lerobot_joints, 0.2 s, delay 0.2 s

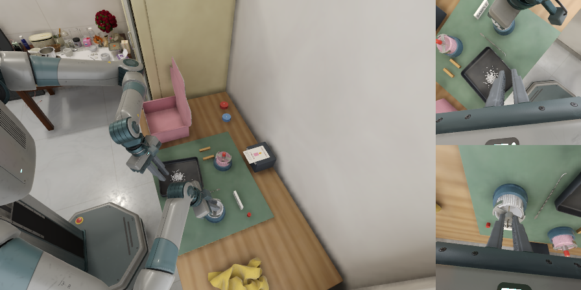R joints 50 43 -70 108 -147 75 -117, 663 -237 90, 51 0 -86, 0 100 0, 18. L joints 73 11 -87 118 55 -92 60, 498 -94 207, 29 -19 -94, -69 -72 -7, 15. Torso joints 824. Base. Camera 488 -554 989, 27 54 -80, 92 -38 6
{"right_j1.pos": 50.2, "right_j2.pos": 43.2, "right_j3.pos": -70.4, "right_j4.pos": 107.6, "right_j5.pos": -146.7, "right_j6.pos": 74.8, "right_j7.pos": -116.7, "right_grip.pos": 14, "left_j1.pos": 72.8, "left_j2.pos": 10.6, "left_j3.pos": -86.9, "left_j4.pos": 117.9, "left_j5.pos": 55.2, "left_j6.pos": -91.5, "left_j7.pos": 60.0, "left_grip.pos": 12, "t1.pos": 823.7, "forward.pos": 0.0, "left.pos": 0.0, "turn_left.pos": 0.0}

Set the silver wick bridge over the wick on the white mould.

{"right_j1.pos": 50.2, "right_j2.pos": 43.2, "right_j3.pos": -70.5, "right_j4.pos": 107.4, "right_j5.pos": -146.6, "right_j6.pos": 74.6, "right_j7.pos": -116.8, "right_grip.pos": 26, "left_j1.pos": 72.8, "left_j2.pos": 10.6, "left_j3.pos": -86.9, "left_j4.pos": 117.9, "left_j5.pos": 55.2, "left_j6.pos": -91.5, "left_j7.pos": 60.0, "left_grip.pos": 12, "t1.pos": 823.7, "forward.pos": 0.2, "left.pos": 0.0, "turn_left.pos": 0.0}
